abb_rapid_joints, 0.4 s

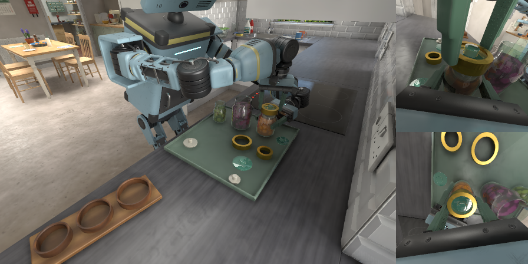R joints 108 2 -77 67 -97 101 129, 539 24 1038, -1 2 -100, -91 -42 0, 64. L joints 79 20 -59 59 -50 79 -87, 536 17 971, -33 -91 -26, -94 34 1, 71. Torso joints 458. Base. Camera 742 -659 1381, -53 63 -57, 78 63 -2
T_ROB_R: MoveAbsJ [107.9,2.3,-76.6,66.9,-96.5,100.7,128.8], vmax, fine, tool0;
T_ROB_R: g_MoveTo 63.7;
T_ROB_L: MoveAbsJ [79.0,20.2,-59.0,59.5,-50.0,79.2,-86.6], vmax, fine, tool0;
T_ROB_L: g_MoveTo 71.1;
Set_torso [457.8];
Set_base [0.0,0.0,0.0];

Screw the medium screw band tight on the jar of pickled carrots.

T_ROB_R: MoveAbsJ [107.1,2.5,-75.6,67.2,-97.5,101.2,166.0], vmax, fine, tool0;
T_ROB_R: g_MoveTo 53.8;
T_ROB_L: MoveAbsJ [79.1,20.3,-59.1,59.7,-50.1,79.1,-86.5], vmax, fine, tool0;
T_ROB_L: g_MoveTo 61.1;
